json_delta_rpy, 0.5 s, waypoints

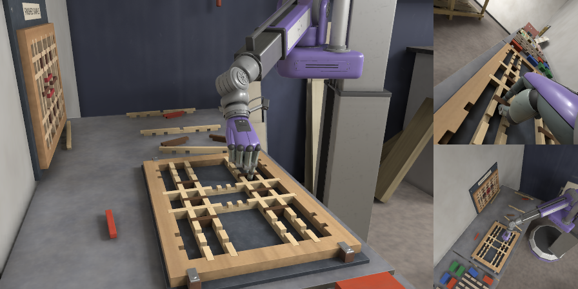R 260 664 828, 1 3 -100, -27 96 3, 0, tips 16 40 121, 16 60 122, 7 33 71, -8 29 64, -17 31 56. Base. Camera 293 1492 1202, 5 -94 -34, -100 -5 0

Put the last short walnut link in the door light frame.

{"arm": {"position": {"x": 0.5, "y": -0.2, "z": -2.8}, "rotation": {"roll": -0.1, "pitch": -0.1, "yaw": -0.5}, "thumb": {"thumb_x": 0.4, "thumb_y": 4.8, "thumb_z": -2.2}, "index": {"index_x": 0.5, "index_y": -4.2, "index_z": -1.4}, "middle": {"middle_x": 0.0, "middle_y": -0.1, "middle_z": -0.2}, "little": {"little_x": 0.7, "little_y": 0.0, "little_z": 0.6}}}
